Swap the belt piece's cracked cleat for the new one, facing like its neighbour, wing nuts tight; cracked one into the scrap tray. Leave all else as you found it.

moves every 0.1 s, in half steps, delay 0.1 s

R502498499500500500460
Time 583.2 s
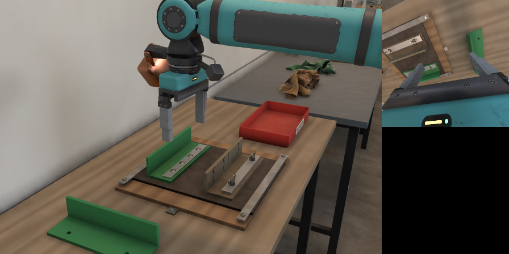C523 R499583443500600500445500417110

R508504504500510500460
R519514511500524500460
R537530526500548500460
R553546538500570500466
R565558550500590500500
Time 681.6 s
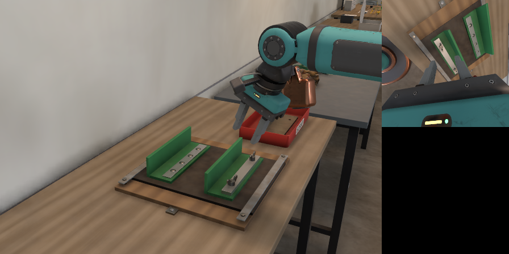C523 R534593461474594522433466566046

hold
hold
hold
hold
hold
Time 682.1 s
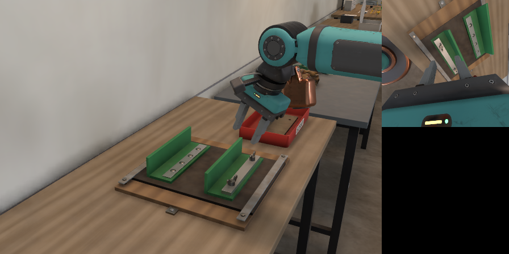C523 R534593461474594522433466566046

done
